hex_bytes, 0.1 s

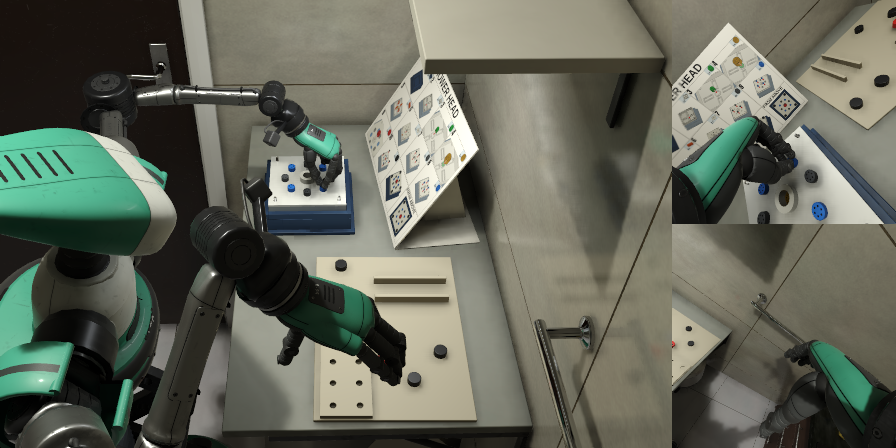R 8 669 491, 0 100 0, 100 0 1, 96, tips 15 -12 123, 21 106 124, 4 106 125, -13 107 122, -28 104 102. L -20 1050 1242, 2 100 0, -99 2 15, 0, tips 15 -40 125, 24 -52 126, 6 -51 126, -10 -40 66, -21 -39 60. Base. Camera 1154, 1 69 72, 100 -1 0

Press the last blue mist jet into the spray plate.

8008008008008008000008008008008008008008008008008008008008008008007FB804825800800800FFF8017E27EE7FA8147F580080B7EF8008007F2800800800800800800
